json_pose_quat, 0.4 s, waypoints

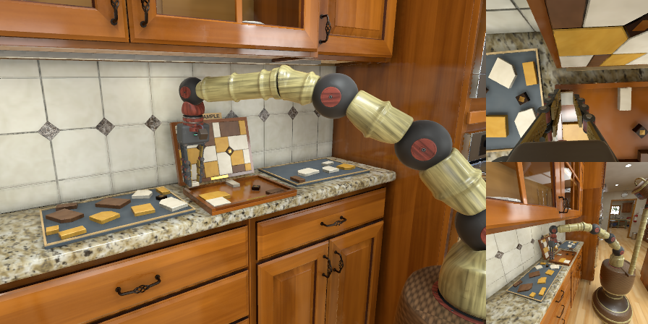R 803 175 60, 10 -3 -99, -33 -94 0, 26. Base. Camera 39 847 351, 62 -75 -23, -77 -63 -2
{"arm": {"position": [0.803, 0.175, 0.060], "rotation": [0.008, 0.984, -0.168, 0.052], "gripper": 0.026}, "base": [0.000, 0.000, 0.000]}

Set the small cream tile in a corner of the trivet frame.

{"arm": {"position": [0.801, 0.175, 0.055], "gripper": 0.021}}
